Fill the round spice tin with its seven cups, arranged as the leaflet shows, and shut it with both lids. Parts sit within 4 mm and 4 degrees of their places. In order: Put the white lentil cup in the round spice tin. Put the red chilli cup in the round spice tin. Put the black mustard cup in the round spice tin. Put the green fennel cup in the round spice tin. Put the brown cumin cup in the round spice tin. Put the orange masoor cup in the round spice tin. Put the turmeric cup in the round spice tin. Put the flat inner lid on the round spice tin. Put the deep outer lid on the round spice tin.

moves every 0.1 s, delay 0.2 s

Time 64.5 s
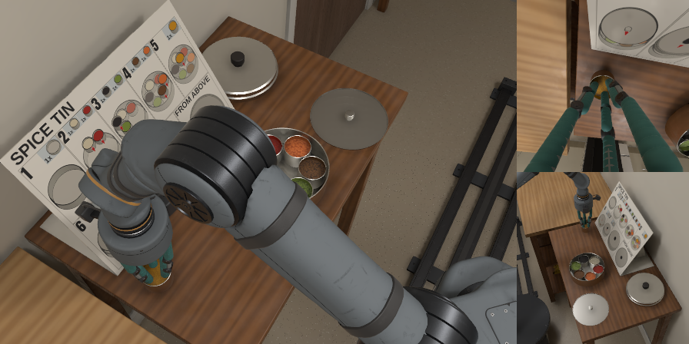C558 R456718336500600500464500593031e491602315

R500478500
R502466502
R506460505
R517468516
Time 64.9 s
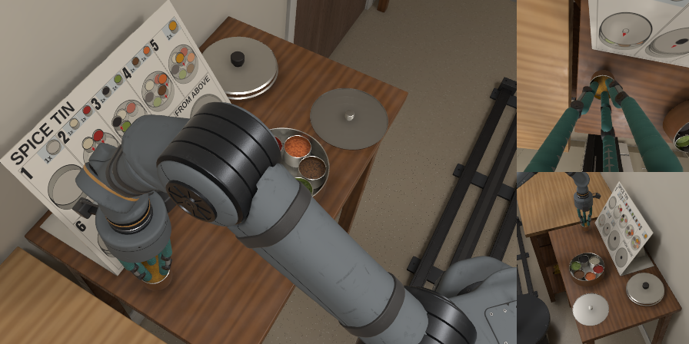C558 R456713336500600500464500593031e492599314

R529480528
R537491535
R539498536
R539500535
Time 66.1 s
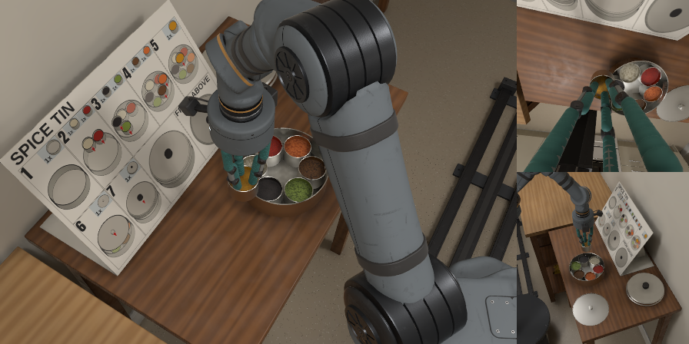C558 R496699374500600500463500593031e518587337

R527505525
R517507517
R509508509
R504505503
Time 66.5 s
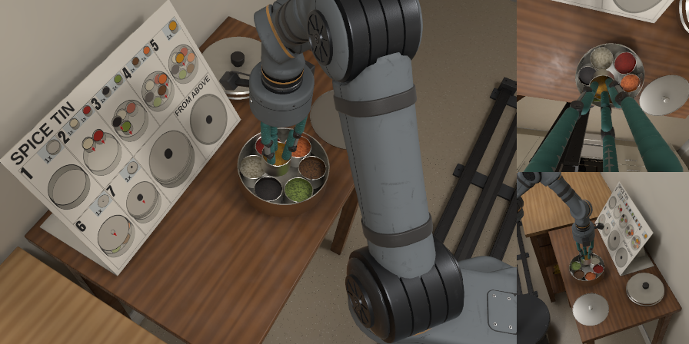C558 R511701388500600500464500593031e525588347

hold
hold
hold
hold
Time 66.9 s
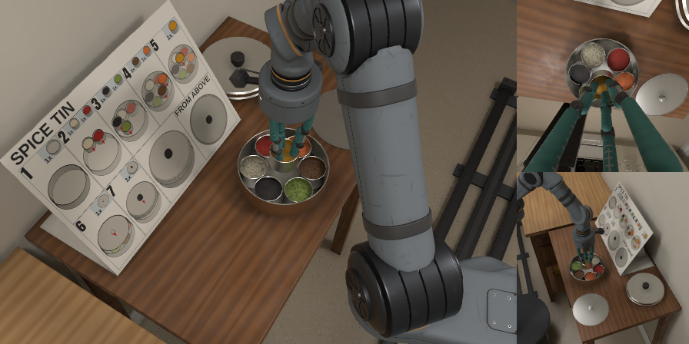C558 R513703390500600500464500593031e527590350

hold
R500502499
R500504499
R500505500
R500505500
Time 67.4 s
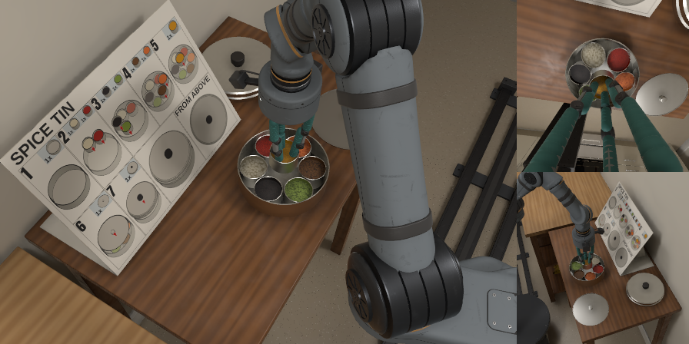C558 R513703390500600500463500593031e526590350

R500505500e499504498
R500506500
R499506500
R500505501
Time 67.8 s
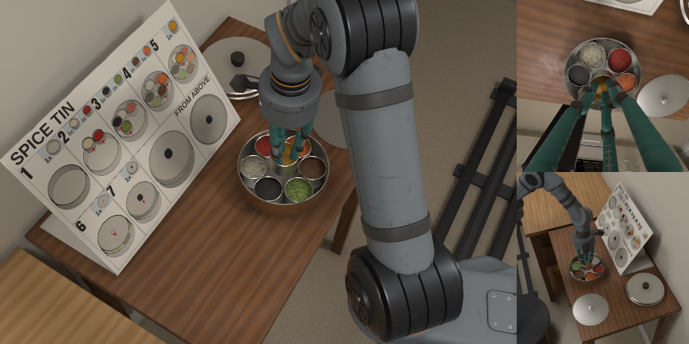C558 R513706390500600500464500593031e526591350

R500505500
R500505499
R500506499
R500506500
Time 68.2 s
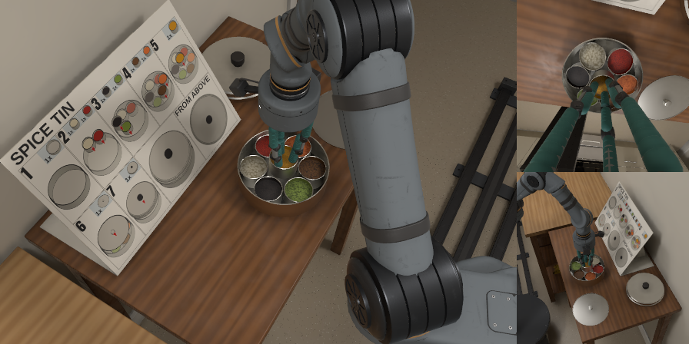C558 R513708390500600500464500593031e525593351

R500505500
R500505500
R500505500
R500505500
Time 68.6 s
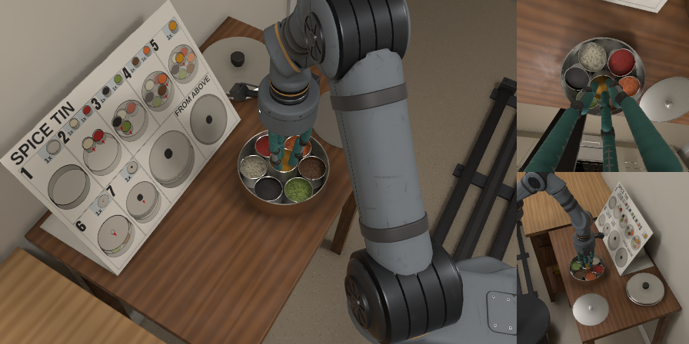C558 R513711390500600500464500593031e525594352

R500505500
R500506500
R500506500
R500505500
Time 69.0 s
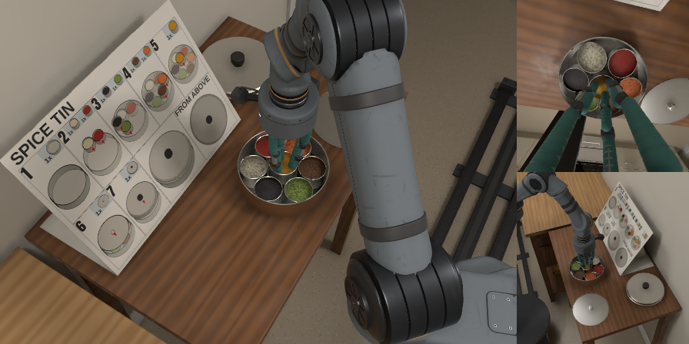C558 R513713390500600500464500593031e525596353

R500505500
R500505500
R500504500
R500502500
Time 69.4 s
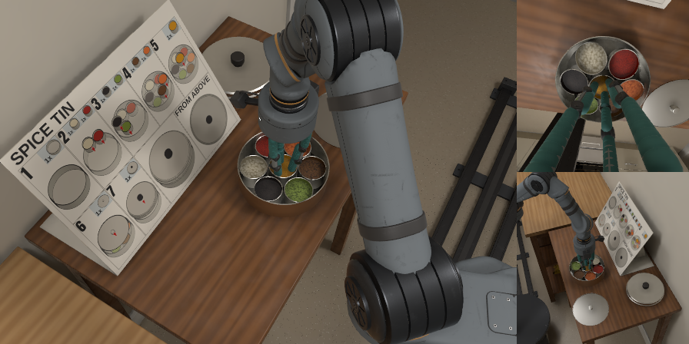C558 R513716390500600500464500593031e524597354

hold
hold
R500500500500500500490
R500500500500500500490
R500500500500500500490
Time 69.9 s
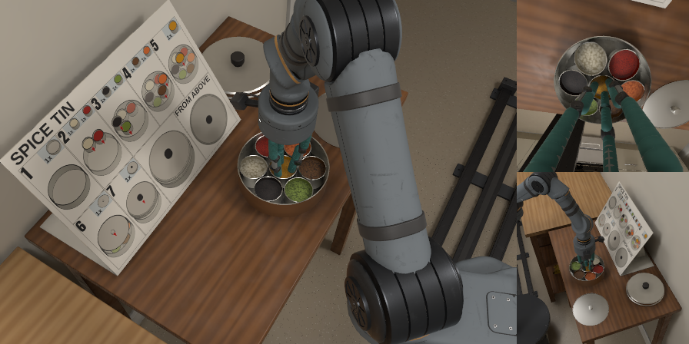C558 R513717390500600500464500593031e524598355

R500500500500500500484
hold
hold
hold
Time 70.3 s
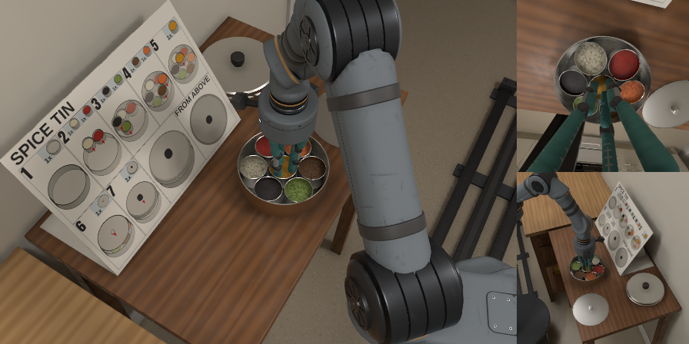C558 R513717390500600500464500593016e524598355

hold
R500495500501500501500
R500485500503500501500
R503477503506500502523
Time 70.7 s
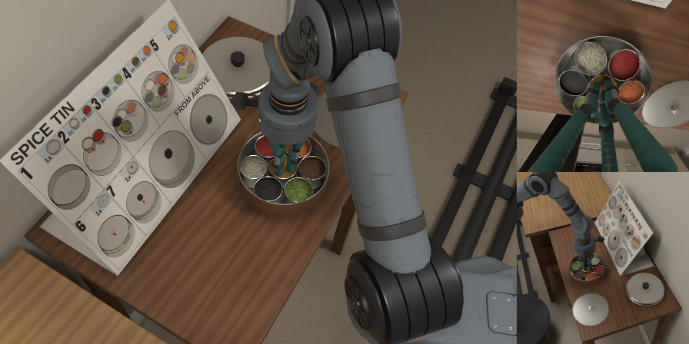C558 R513717390500600500464500593012e524598355

R509474509511501504500
R516478516515501506500
R522486521516501506500
R526494524515501505500
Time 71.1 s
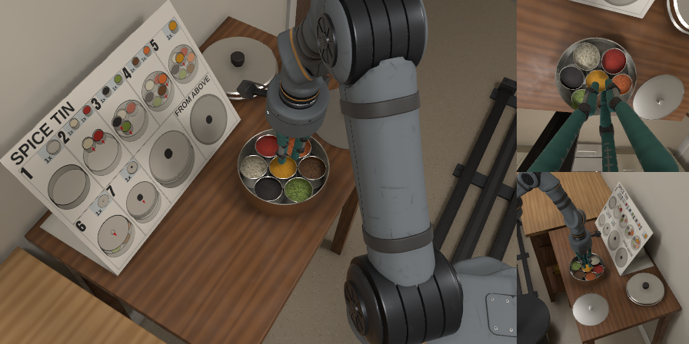C558 R515707393495599513465486592020e528591347

R527498524515501505500
R527500522515501505500
R527499521515500504500
R526498521514500504500
